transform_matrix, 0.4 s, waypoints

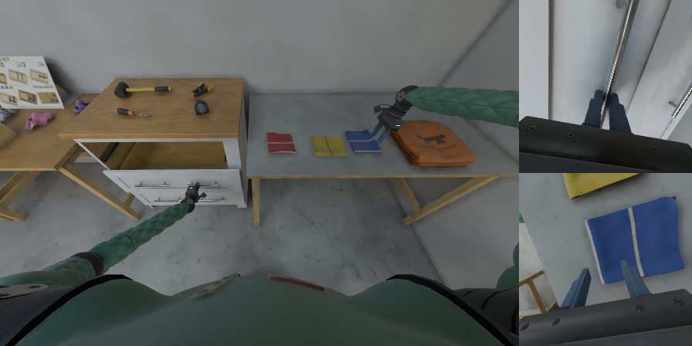R 814 -600 887, -9 14 -99, 100 1 -9, 50. L 778 421 489, 93 1 -38, -38 0 -93, 12. Base. Head 0 53. Camera 137 -2 1485, 60 0 -80, 0 -100 0
right matrix: 0.004 0.996 -0.087 0.814 0.989 0.009 0.144 -0.600 0.145 -0.087 -0.986 0.887; gripper: 0.050
left matrix: 0.008 -0.376 0.927 0.778 -1.000 -0.003 0.007 0.421 0.000 -0.927 -0.376 0.489; gripper: 0.012
base: 0.000 0.000 0.000
head: 0.000 0.919

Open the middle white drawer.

right matrix: 0.004 0.996 -0.087 0.814 0.989 0.009 0.144 -0.600 0.145 -0.087 -0.986 0.888
left matrix: 0.005 -0.378 0.926 0.627 -1.000 -0.001 0.005 0.420 -0.001 -0.926 -0.378 0.489; gripper: 0.008
head: -0.001 0.919
